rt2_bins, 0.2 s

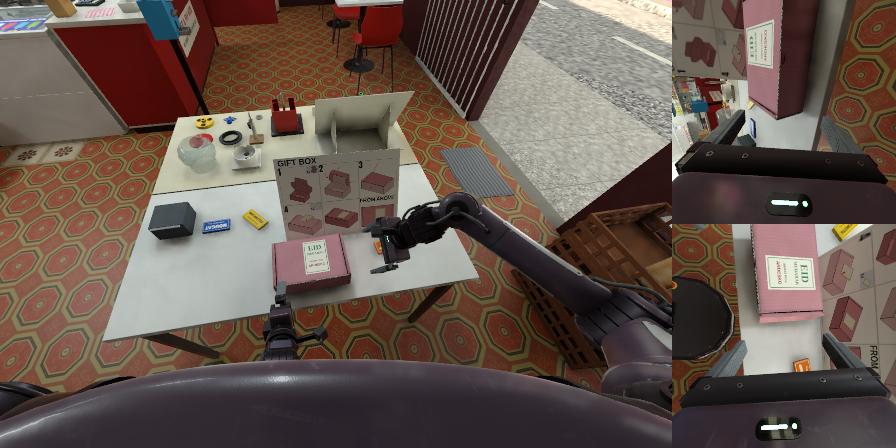R 467 -101 174, 18 46 -87, 95 15 28, 110. L 332 136 116, 78 14 -61, -60 -9 -79, 110. Base. Head 0 55. Camera 126 -1 795, 57 0 -82, 0 -100 0

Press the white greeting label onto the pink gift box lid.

1 128 128 128 128 128 128 0 128 128 128 128 128 128 0 128 128 128 128 128
